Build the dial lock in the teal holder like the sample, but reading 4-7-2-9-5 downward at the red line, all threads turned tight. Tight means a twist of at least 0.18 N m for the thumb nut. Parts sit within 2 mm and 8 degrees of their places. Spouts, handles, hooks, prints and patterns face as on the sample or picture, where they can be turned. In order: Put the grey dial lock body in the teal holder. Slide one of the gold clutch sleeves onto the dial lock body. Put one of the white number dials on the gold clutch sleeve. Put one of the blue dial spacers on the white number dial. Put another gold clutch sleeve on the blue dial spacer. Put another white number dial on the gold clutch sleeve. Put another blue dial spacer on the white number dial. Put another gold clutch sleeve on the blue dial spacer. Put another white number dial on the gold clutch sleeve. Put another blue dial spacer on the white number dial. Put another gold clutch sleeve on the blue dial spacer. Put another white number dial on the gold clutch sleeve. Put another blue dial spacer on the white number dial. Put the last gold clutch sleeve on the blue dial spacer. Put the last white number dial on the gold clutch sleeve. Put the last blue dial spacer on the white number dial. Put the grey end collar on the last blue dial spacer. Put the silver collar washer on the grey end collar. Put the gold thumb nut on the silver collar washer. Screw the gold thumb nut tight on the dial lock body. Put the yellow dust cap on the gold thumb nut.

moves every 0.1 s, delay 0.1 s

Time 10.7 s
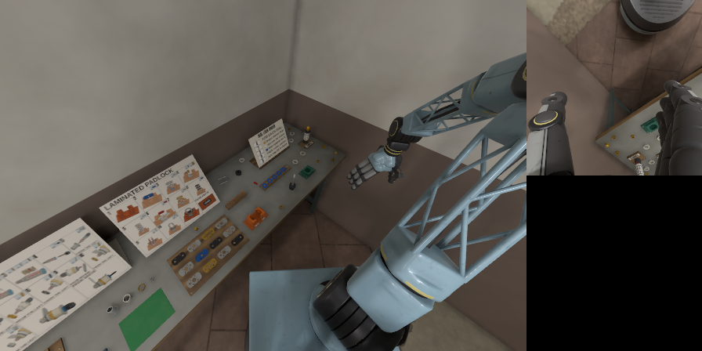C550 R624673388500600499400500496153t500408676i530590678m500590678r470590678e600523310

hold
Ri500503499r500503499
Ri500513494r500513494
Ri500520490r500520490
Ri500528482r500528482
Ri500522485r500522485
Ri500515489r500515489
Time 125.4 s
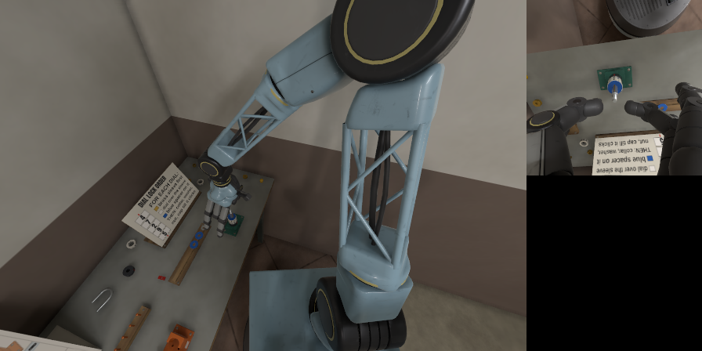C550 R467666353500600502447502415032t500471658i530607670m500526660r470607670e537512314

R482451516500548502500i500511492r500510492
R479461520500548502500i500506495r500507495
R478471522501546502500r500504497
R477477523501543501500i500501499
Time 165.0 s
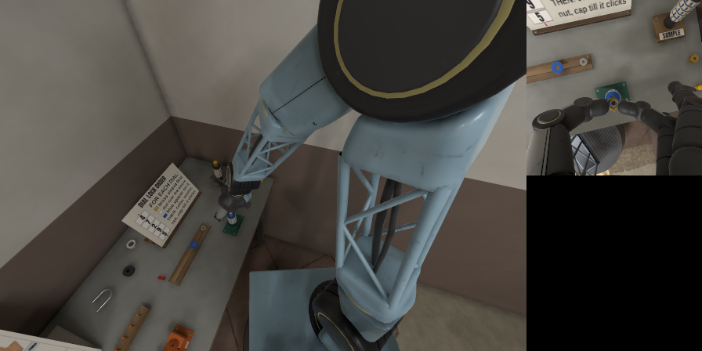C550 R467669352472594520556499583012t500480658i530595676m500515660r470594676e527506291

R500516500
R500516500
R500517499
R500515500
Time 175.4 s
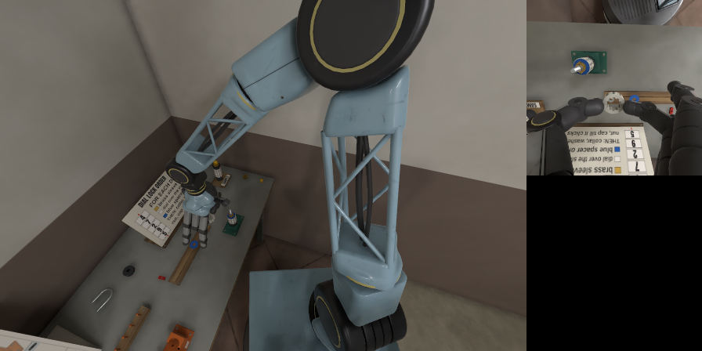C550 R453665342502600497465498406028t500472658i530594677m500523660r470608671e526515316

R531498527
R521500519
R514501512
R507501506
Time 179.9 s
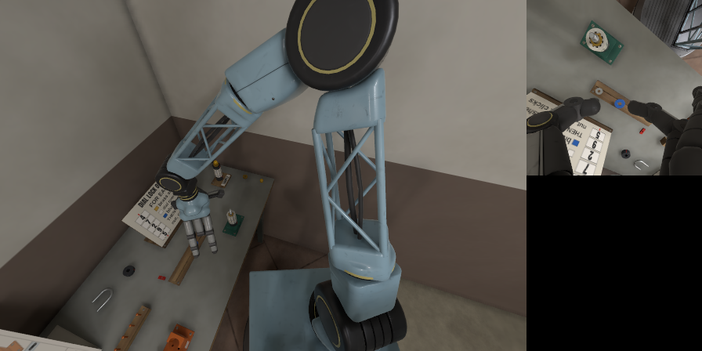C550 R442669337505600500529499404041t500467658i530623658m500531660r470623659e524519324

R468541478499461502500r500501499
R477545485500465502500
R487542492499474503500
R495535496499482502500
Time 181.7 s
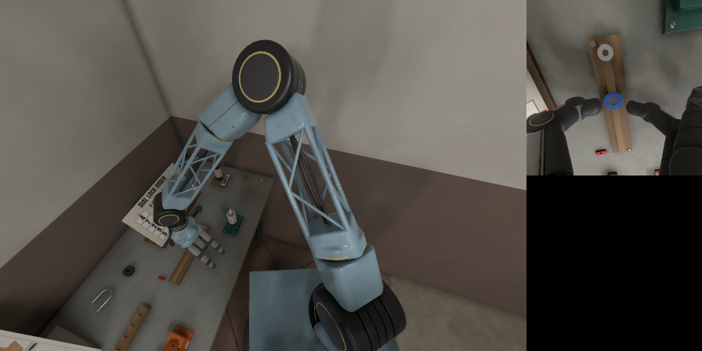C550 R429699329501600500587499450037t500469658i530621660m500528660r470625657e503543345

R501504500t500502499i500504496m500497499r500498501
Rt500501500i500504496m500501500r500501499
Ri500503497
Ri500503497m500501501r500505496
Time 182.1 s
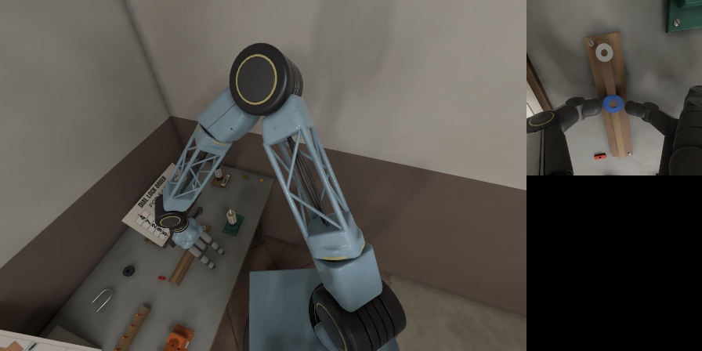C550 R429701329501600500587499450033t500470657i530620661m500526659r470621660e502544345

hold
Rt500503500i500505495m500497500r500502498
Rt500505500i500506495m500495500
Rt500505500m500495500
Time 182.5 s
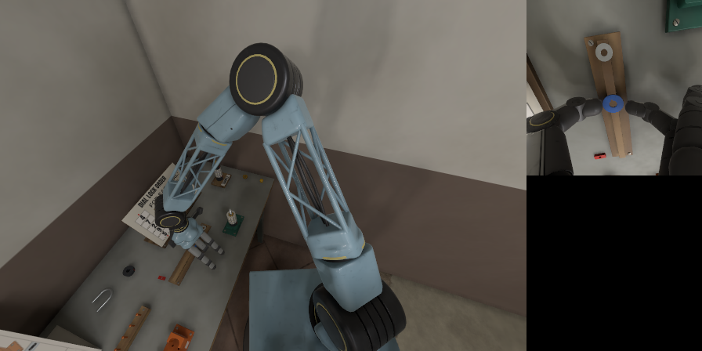C550 R429700329501600500587499450033t500471658i530619662m500527660r470625657e502544345

Rt500504500
Rt500500499i500502498m500498499r500499500
Rt500501499i500498501m500496498r500495504
R500493500500501500500i500495504r500493506
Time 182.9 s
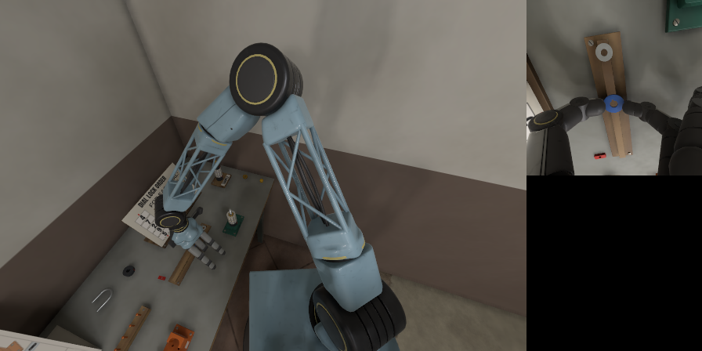C550 R429700329501600500587499450025t500475658i530624658m500522660r470624658e502544345

R500481500500504500500t500502499i500496504
R502465502501514500500t500503499i500498501m500496499r500493506
R507451505500528500500r500492505
R513444509500540500500i500498501r500494504
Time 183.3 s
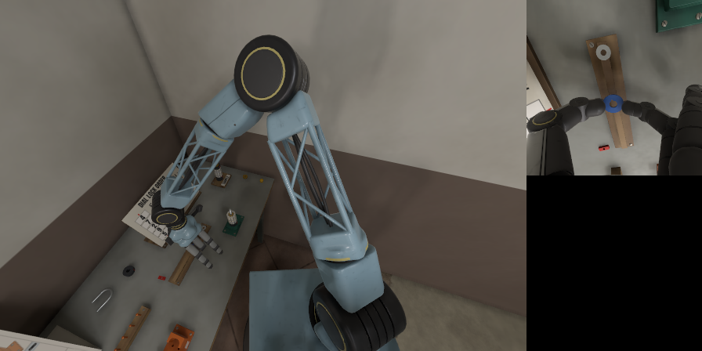C550 R429693329501600500582500443024t500474657i530616664m500521659r470617663e505539342

R522445515500548500500i500494504r500496503
R531452521500552500500i500492505r500496503
R540462527499555500500i500492505r500495503
R546473532499555500500i500493504
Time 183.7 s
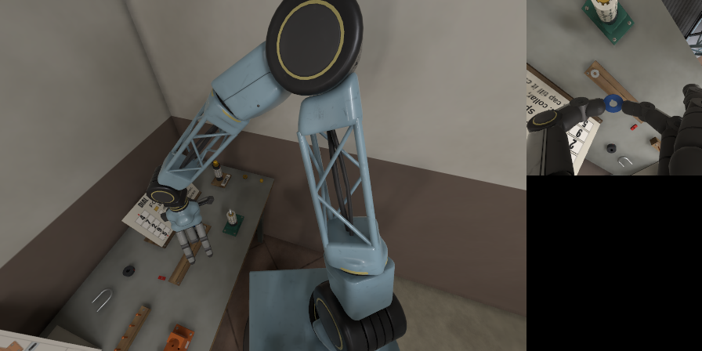C550 R437671334500600501531501405024t500475658i530611667m500521660r470611668e520522326

R550484535499553499500i500495503r500496502
R549493533500547499500i500495503r500496502
R542500529500536499500i500496502r500495503
R530505521500524499500i500497502
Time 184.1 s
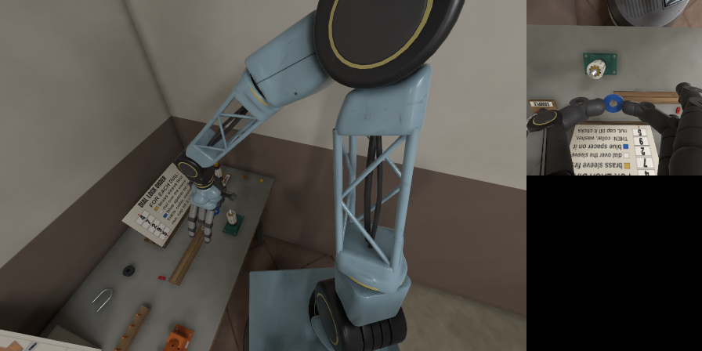C550 R457663347500600500457500410024t500475658i530604671m500521660r470605671e531512313

R518510513500514499500
R508509505500508499500
R502505501
Rr500501499
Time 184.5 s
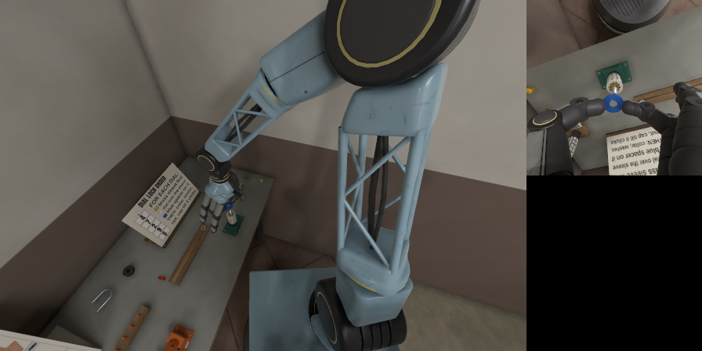C550 R466666353501600499435500424024t500475658i530602673m500521660r470601673e533512313

Ri500501499
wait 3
R500500501
hold
hold
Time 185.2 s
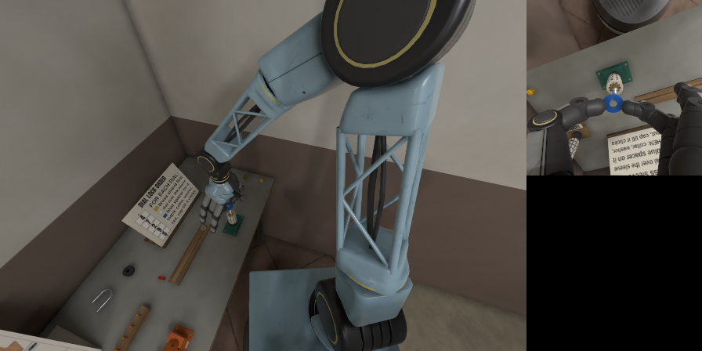C550 R466667353501600500435500424024t500475658i530602672m500521660r470602672e533512313

hold
R501506498500498500500
R502512496499497500500
R502516496499497499500
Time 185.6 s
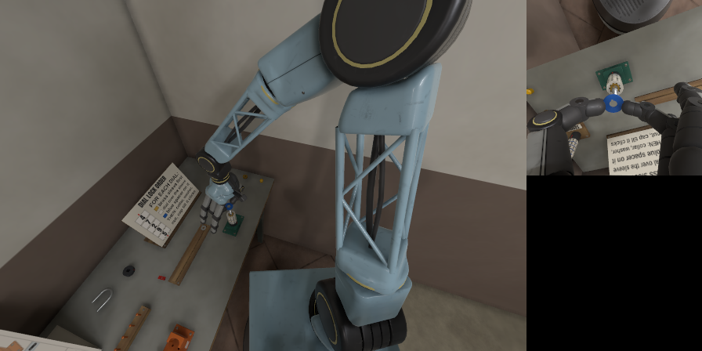C550 R466668353501600499436500423024t500475658i530603672m500521660r470602672e532513314

R502516498
R500517499
R500517500
R500515500
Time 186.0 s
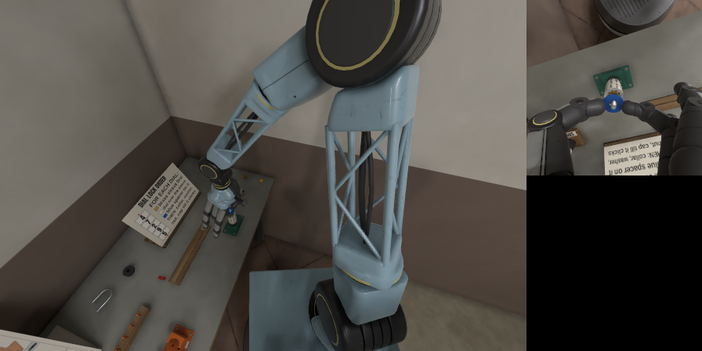C550 R466675352502600499438500422024t500475658i530603672m500521660r470602672e530516319

R500512500
R500507500
Ri500501500r500502499
Ri500502499m500497499
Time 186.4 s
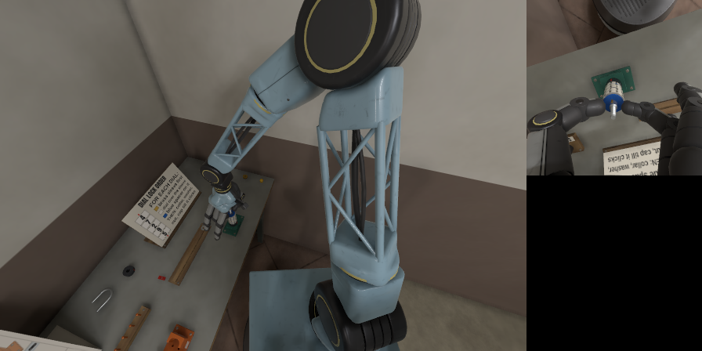C550 R467680352502600499438500422023t500475658i530603672m500521660r470602672e528518322

Ri500502499r500503499
Rt500502499m500498499r500501499
R500500500t500501500i500499500m500499500r500499500
Rt500499500m500501500r500498501
hold
R500498500t500498500
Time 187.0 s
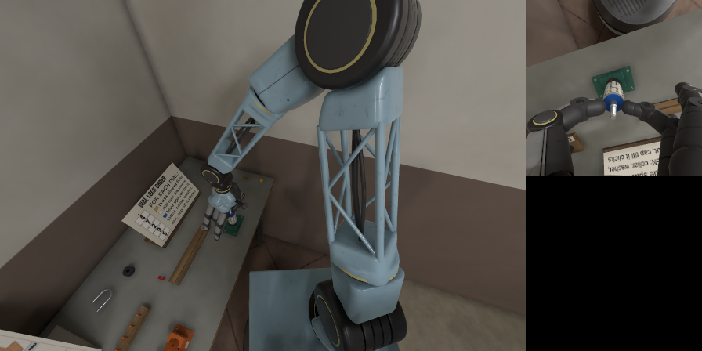C550 R467680352502600499438500422023t500475658i530603672m500521660r470603672e527518322

R500488500t500498500m500502500
R498476499t500496500i500503499m500504500r500502499
R489468493500502500500t500493500i500510494m500508500r500512493
R476468487500504500500t500491501i500513492m500510500r500515490
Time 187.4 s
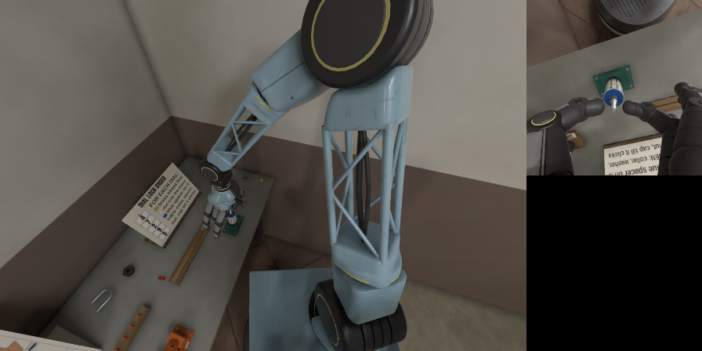C550 R466675352502600499438500422027t500473658i530604671m500523660r470603672e530516319

R459479479500506500500t500493501i500514491r500516489
R448491473500508500500t500496500i500511492r500511491
R443499470499509500500i500508493r500507494
R442500470500510501500i500504496r500503497
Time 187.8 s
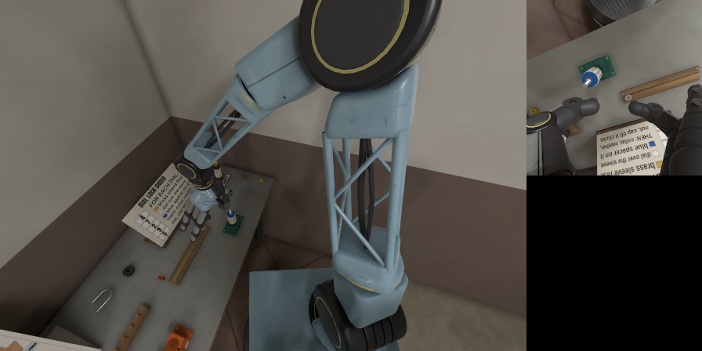C550 R451666345502600499432501427044t500465658i530620661m500533660r470621660e525514314

R443500470500511501500r500505496
R442500470500512501500
R442500471500512501500
R443500470500512502500r500501499
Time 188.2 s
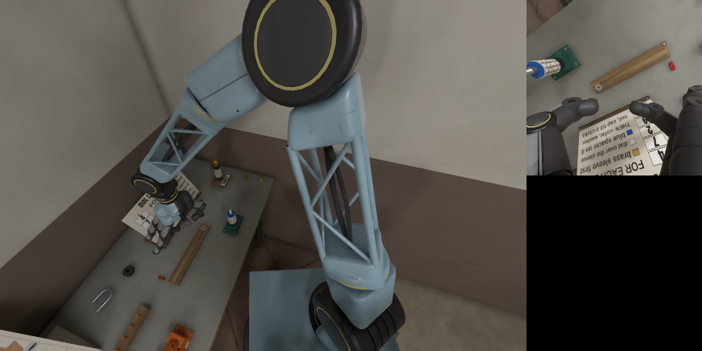C550 R427666333501600499421501439046t500465657i530619662m500533660r470624658e510519314

R443501470500512502500
R443503470500512501500
R443506470500511501500
R445511470500511502500
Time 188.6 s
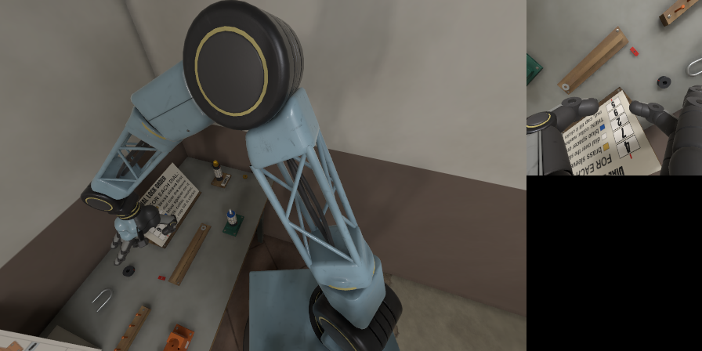C550 R403666321500600499411500454046t500465658i530619662m500533660r470625657e493525312

R447520472500511502500
R451529475500511501500
R458540479500510501500
R468546484500508502500
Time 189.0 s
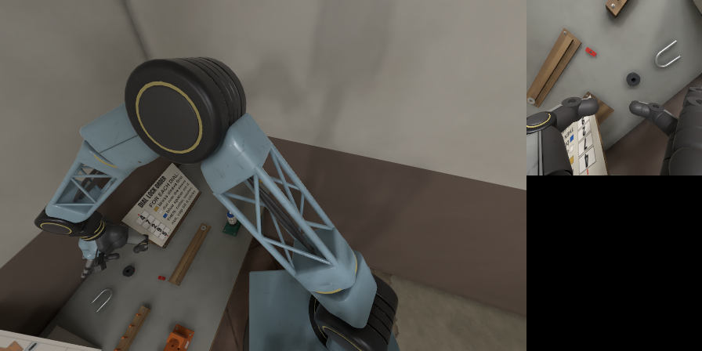C550 R381674310500600499405500469046t500465658i530619662m500533660r470625657e474536309

R481545491501506502500
R491538496501505502500
R498527499
R500517500500501501500
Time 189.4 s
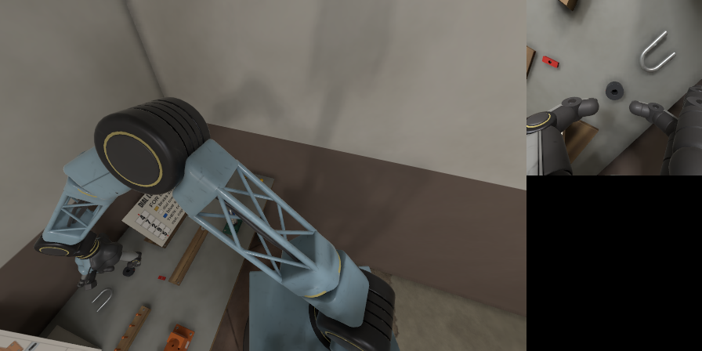C550 R371692305499600500402499479046t500465658i530619662m500533660r470625657e461548307

R500508501
R501503500
hold
hold
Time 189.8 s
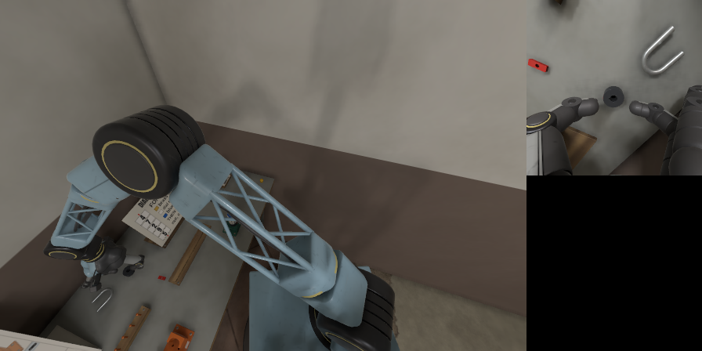C550 R371697305498600500402498480046t500465658i530619662m500533660r470625657e458551307

R499505500i500505495m500498500
R499511500t500503500m500496500
R499512500
R500508501t500504500
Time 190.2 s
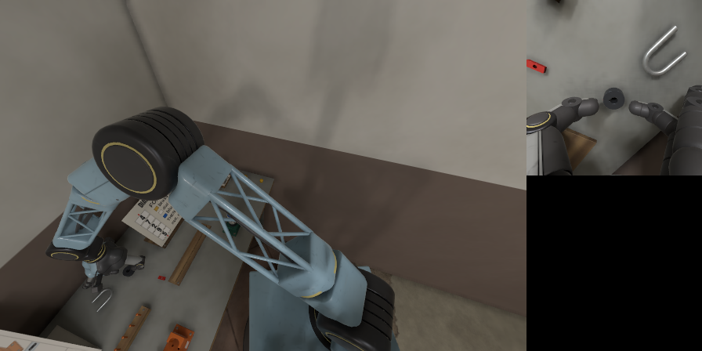C550 R371699305498600500402498480044t500465658i530619662m500532660r470625657e457552307

R501504500i500505496m500498499r500499501
R501502500t500504499i500502498m500495498r500496504
Rt500500501i500505495m500499500r500499500
Rt500500501i500505496m500501501r500501499
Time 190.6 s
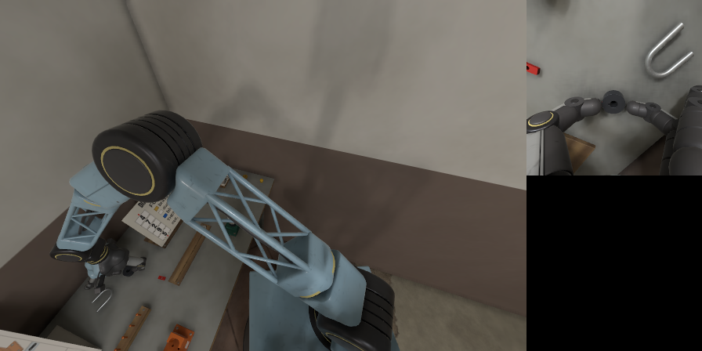C550 R371701305498600500402498480037t500469657i530620661m500528659r470624658e457553307

Rt500500501m500500501
Rt500504500m500496501
Rt500505499r500503497
Rt500505499m500495500
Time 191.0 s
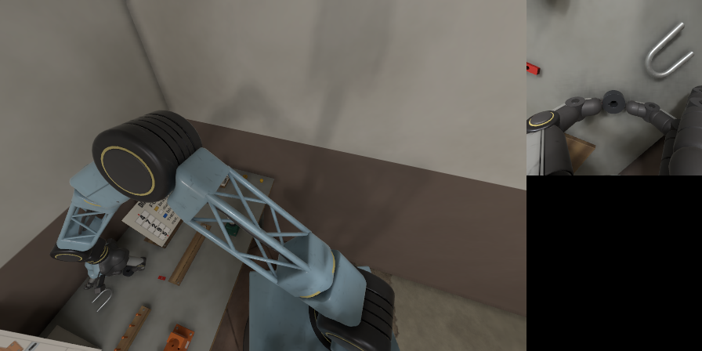C550 R371701305498600500402498480035t500469658i530622659m500527660r470623659e456553307

Rt500504500i500502498m500496500
Rt500500499m500498499
Rt500501498i500499500m500494497r500501499
Rt500503498i500495504m500491496r500497503
R500498500t500504498i500492506r500493506
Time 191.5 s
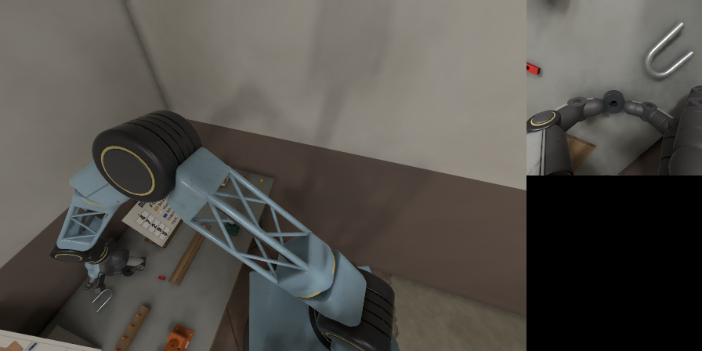C550 R371701305498600500402498480030t500471658i530620661m500524660r470620661e457553307

R501488500t500505498i500493505r500492506
R501476500t500506498i500495503r500492506
R504460502i500499501r500494505
R507449504r500494504
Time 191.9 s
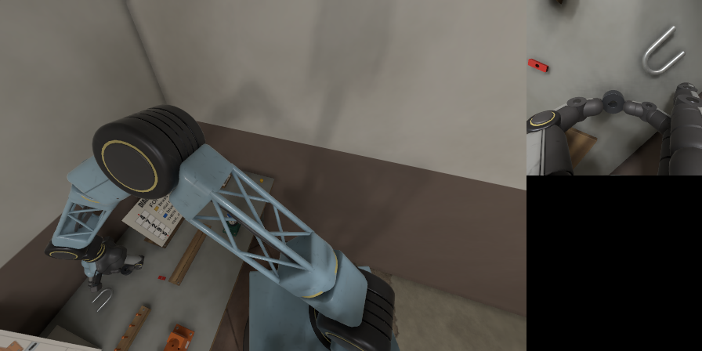C550 R371695305498600500402498480030t500471658i530606672m500524660r470612667e458551307

R514443507
R521443510i500501499r500498501
R530447515
R537453520
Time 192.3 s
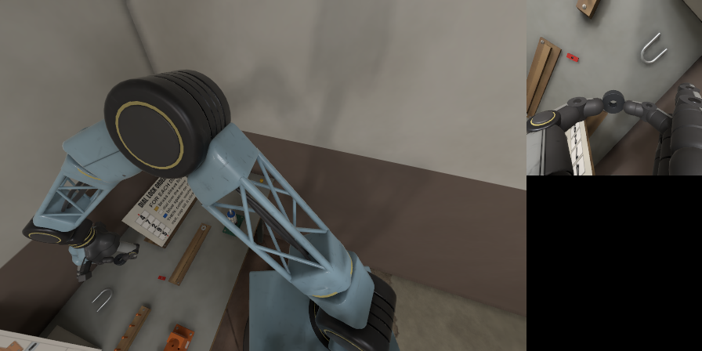C550 R377672308497600500402498480030t500471658i530607671m500524660r470603673e471537306

R544461523
R548468526499501499500
R552476528499504499500
R554482529500507499500
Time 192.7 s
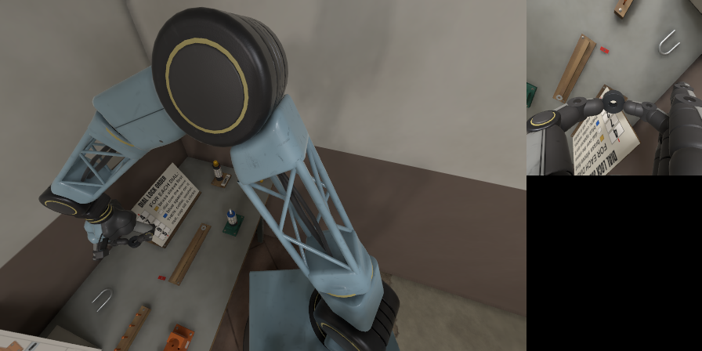C550 R396657317497600500402497481030t500471658i530603673m500524660r470603674e490524306

R556487529500510499500
R556491529500511499500
R556495530499512499500
R556498530500513499500
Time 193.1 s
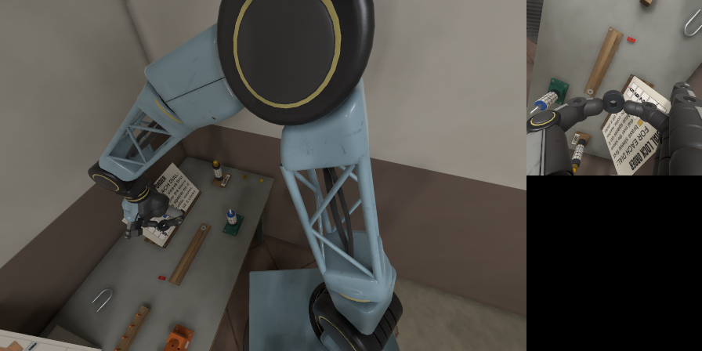C550 R421652331497600500400497497030t500471658i530603674m500524660r470603674e511513301

R556499529500513499500
R556499529500513499500
R556500530500513499500
R556502529500513499500
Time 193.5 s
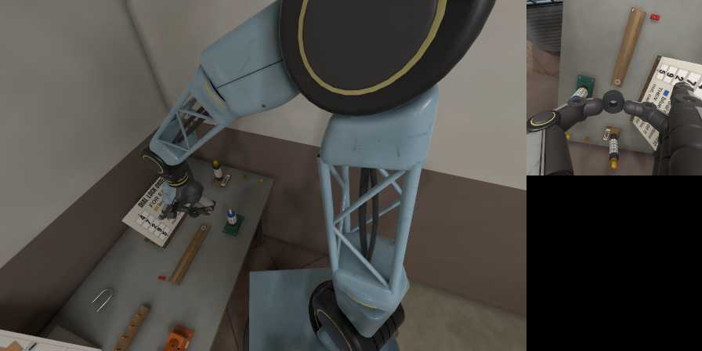C550 R442652341498600500401498513030t500471658i530603674m500524660r470603674e520509298

R554508528500512499500
R549515525500511499500
R536522520500508499500
R523524512500506499500
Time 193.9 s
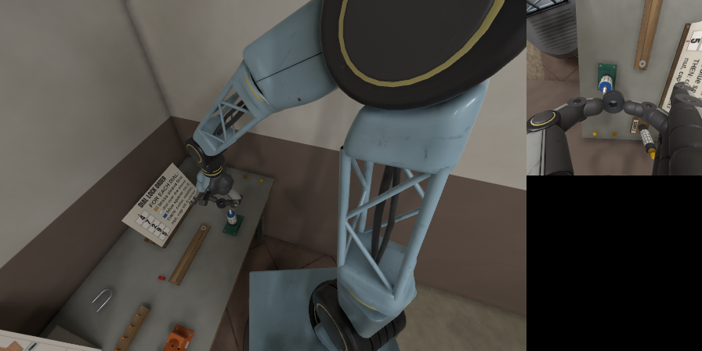C550 R463656351498600500405498530030t500471658i530603674m500524660r470603674e528507296

R511521506
R504515502500502499500
R501508500
hold
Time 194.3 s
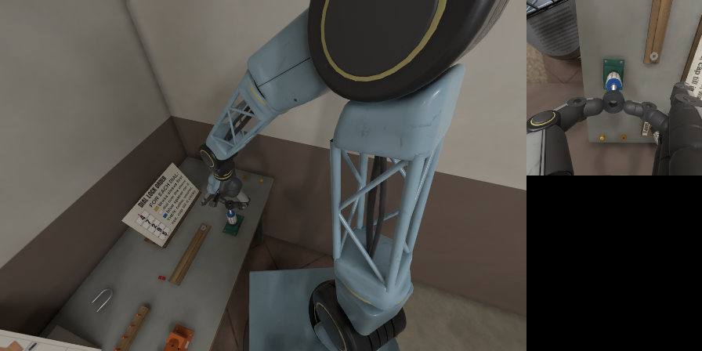C550 R468664354499600500406499534030t500471658i530603674m500524660r470603674e527509301

R500499500501500500500
hold
hold
R499506498499502500500
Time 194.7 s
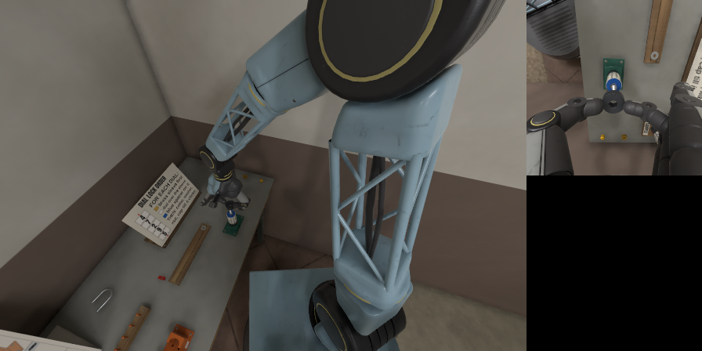C550 R468664354499600500406499534030t500471658i530603674m500524660r470603674e526509302

R497512496498504500500
R498516497
R499516499
R500516500
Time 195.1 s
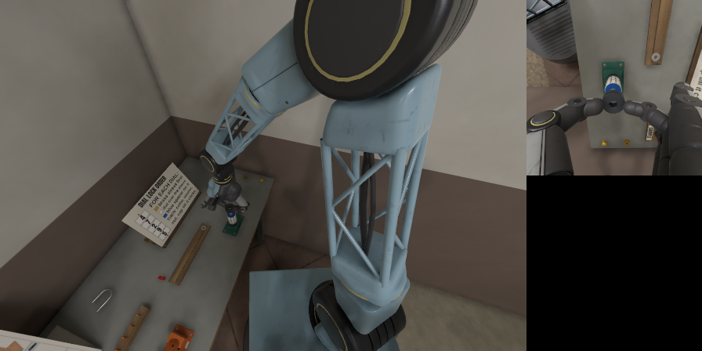C550 R467669353499600499407500538030t500472658i530603674m500524660r470603674e525510305

R500516500
R500515500
R501511500500501501500
R500506500
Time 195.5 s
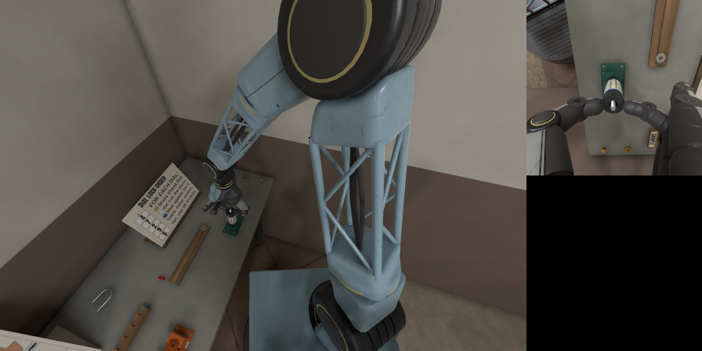C550 R467675353499600499407500538030t500471658i530603674m500524660r470603674e521513310

hold
hold
R501500500
hold
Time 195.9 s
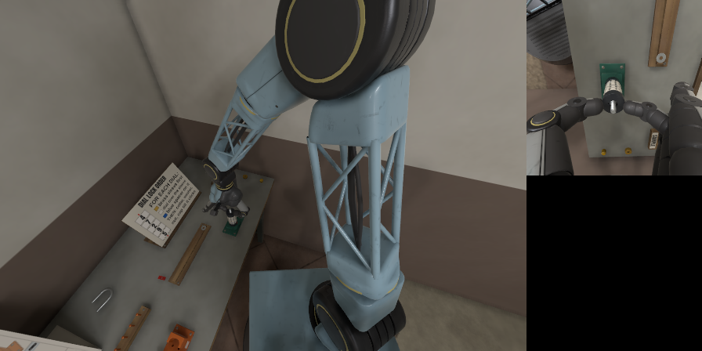C550 R467676353498600499408499538030t500471658i530603674m500524660r470603674e521514311

hold
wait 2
R500500500t500503499i500503498m500496499r500503498
R500501500t500499500i500501500m500499500r500501500
R500500500m500501500
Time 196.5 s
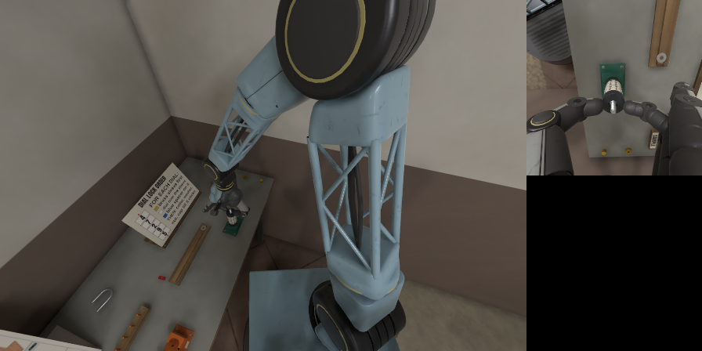C550 R467677353498600499408499538030t500472658i530603674m500524660r470603674e521514311

R500498500
R500487500t500498500m500502500
R498477499500497500500t500497500i500509494m500505500r500509494
R489473498500481500500t500498500i500514491m500504500r500513491
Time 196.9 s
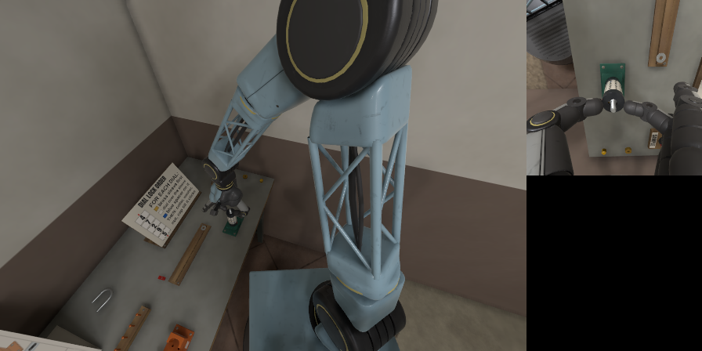C550 R467675352498600499408499538031t500471658i530603673m500525660r470603673e522513309

R478478496500464499500i500516488r500512491
R470489495500452499500i500513490r500511491
R468498494500448500500i500509493r500510492e491508514
R469504494500446500500i500509493r500509493e489510519
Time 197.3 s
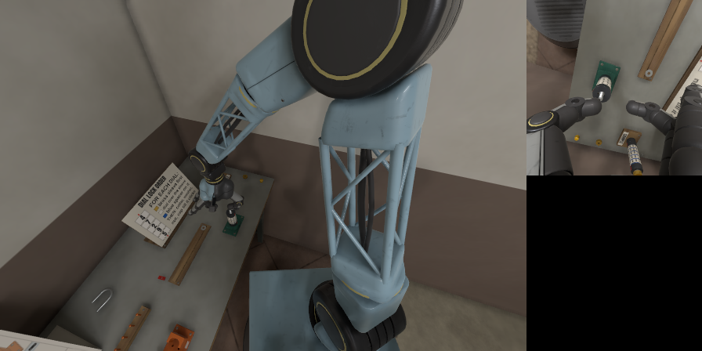C550 R459666351500600498400500495037t500469658i530617664m500529660r470616664e524512308

R471507494500446500500i500505496
R474511495501446500500
R477515495500447501500
R478518495500447501500
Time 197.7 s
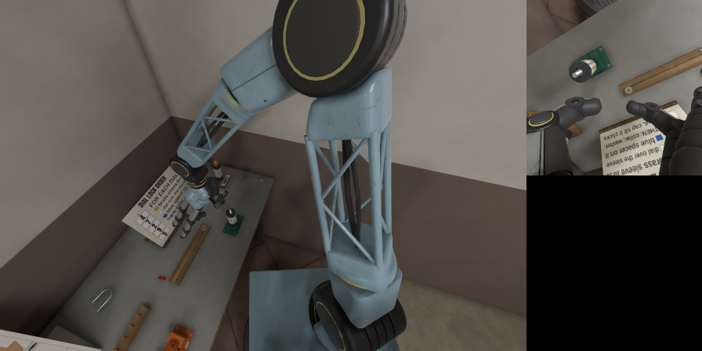C550 R447669349502600499432500426037t500469658i530624657m500529660r470625657e520517317

R482521496500447501500
R484524497500446501500
R488526497500446501500
R491529498500447501500
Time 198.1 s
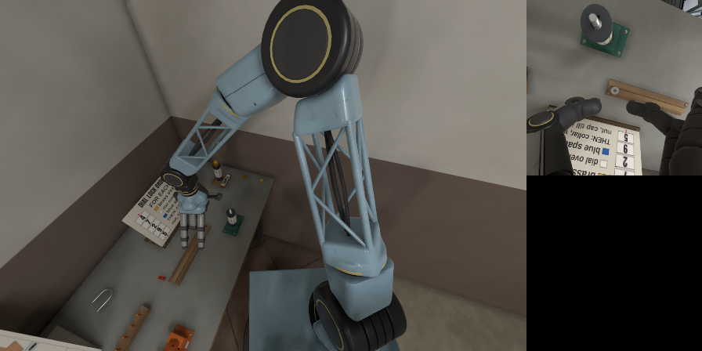C550 R439677348502600499503499400037t500469658i530624657m500529661r470625657e517525331

R493530498500450501500
R496529499500458501500
R498525499500467501500
R499519499500478501500
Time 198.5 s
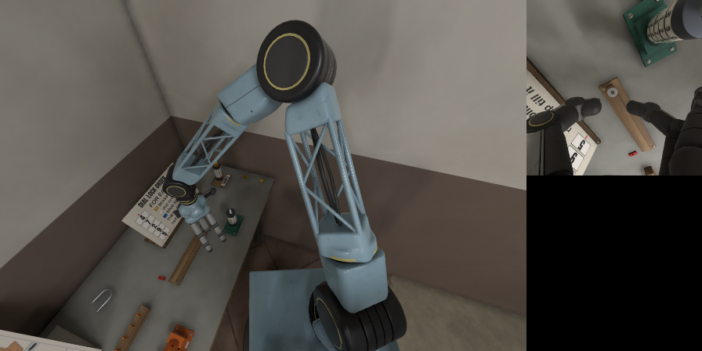C550 R436690347502600500568499427037t500469658i530624657m500529661r470625657e515537344

R500513499500488501500
R500507500500495501500
hold
hold
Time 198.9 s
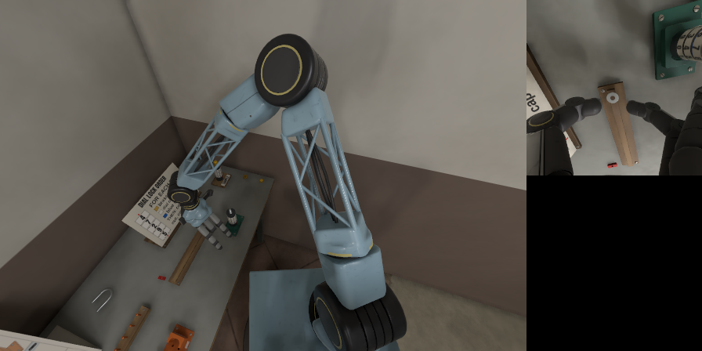C550 R435696347500600500583499444037t500469658i530624657m500529661r470625657e514542349

hold
R500504500t500504500m500496500
R499508500t500506500m500494500
R499510500
R500508500m500495500
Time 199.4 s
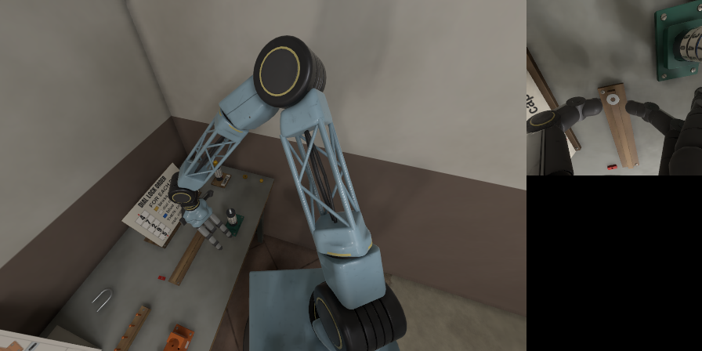C550 R435697347500600500583500444032t500471658i530624657m500526660r470625657e513543350

R500506500501500500500t500503500
R500505500
Rt500499499m500498499
Rt500501498i500497503m500495497r500498502
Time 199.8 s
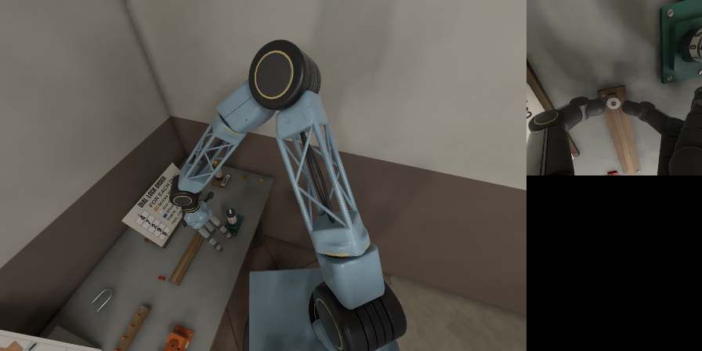C550 R435700347500600500583500444024t500475658i530624657m500521660r470625657e511544350

Rt500502500i500500499m500500499r500500499
Rt500501499i500499500m500498499r500499500
Rt500501501i500502498m500500502r500501499
Rt500504500m500497501
